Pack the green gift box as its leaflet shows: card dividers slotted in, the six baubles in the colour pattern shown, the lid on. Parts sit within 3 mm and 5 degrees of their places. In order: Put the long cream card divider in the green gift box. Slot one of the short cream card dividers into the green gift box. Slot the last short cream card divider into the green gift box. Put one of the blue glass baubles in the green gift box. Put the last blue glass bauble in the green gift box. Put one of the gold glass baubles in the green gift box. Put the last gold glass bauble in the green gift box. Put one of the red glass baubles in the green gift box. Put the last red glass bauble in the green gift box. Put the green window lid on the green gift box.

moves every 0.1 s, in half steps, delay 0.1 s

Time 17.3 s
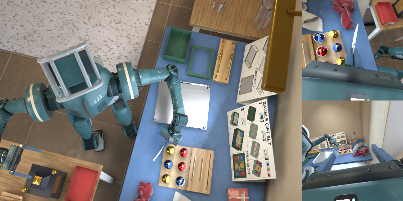C570 R371846303597507476476495403110e310880382 L519902331460574446420500560002e530880433

B466519516
B460522519
B454524522
B449526524
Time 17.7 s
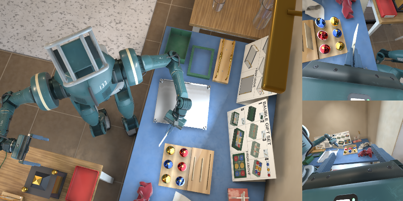C570 R381846319598507481482495402110e316880394 L527903355463574444417500555002e532880458

B446529526
B443531527
B440532528
B438532529
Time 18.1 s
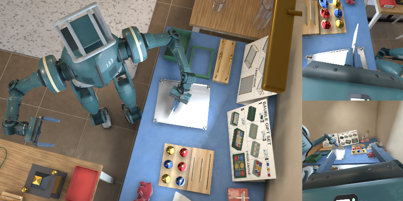C570 R394846343599507489490494401110e322880413 L536903392468574441412500548002e533880494

B437532530
B437533530
B437533529
B439532528
